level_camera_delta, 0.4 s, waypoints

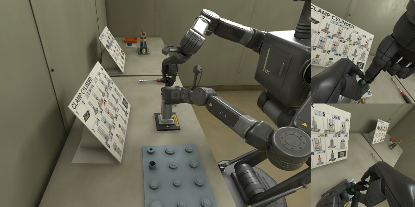R 66 388 821, -2 100 -3, -52 1 85, 19, tips 15 23 124, 15 71 125, 7 43 74, -10 40 66, -21 39 60. L 67 434 816, -8 42 90, 100 0 9, 2, tips 16 -34 124, 16 -58 125, 6 -45 63, -10 -43 56, -22 -42 51. Base. Camera 614, 1 53 85, 100 -2 0

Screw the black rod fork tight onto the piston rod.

R500500500501464501501t499500500i500500500m500500500r500500500l500499500 L500499499500500500498t506467484i506534481m500500500r500500500l500500500 B500500500
